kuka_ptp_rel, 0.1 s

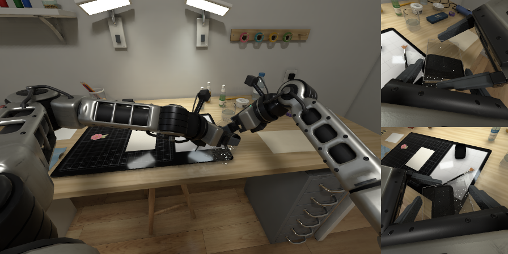R joints 72 -16 -46 50 -109 72 -37, 525 225 134, 5 75 -66, 100 -7 0, 110. L joints 87 72 -93 130 -145 51 66, 500 223 115, 83 -19 -53, -23 -97 0, 95. Torso joints 250. Camera 112 54 395, 68 51 -52, 60 -80 0

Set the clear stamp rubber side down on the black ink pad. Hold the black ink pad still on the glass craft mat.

R: PTP_REL {A1 0.52, A2 0.78, A3 0.29, A4 1.23, A5 0.38, A6 0.98, A7 0.79}
L: GRIP(85.2)
